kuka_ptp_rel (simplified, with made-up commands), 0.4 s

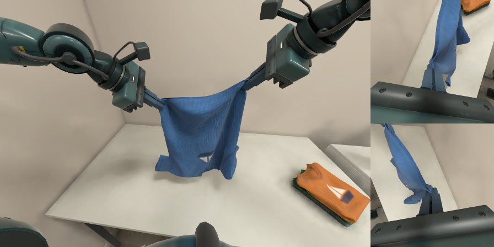R joints 149 44 -119 110 -64 54 -25, 469 -109 1336, 54 38 -75, 84 -17 51, 3. L joints 160 51 -139 125 -66 37 -27, 440 139 1275, 54 -46 -71, -84 -19 -51, 3. Torso joints 495. Base. Head 8 35. Camera 116 12 1440, 81 11 -57, 14 -99 0

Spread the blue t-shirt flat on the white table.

R: PTP_REL {A1 -0.20, A2 3.17, A3 0.29, A4 5.95, A5 -9.26, A6 2.26, A7 1.60}
R: GRIP(1.8)
L: PTP_REL {A1 -1.37, A2 -3.69, A3 7.81, A4 -4.28, A5 -5.08, A6 11.59, A7 2.76}
L: GRIP(3.0)
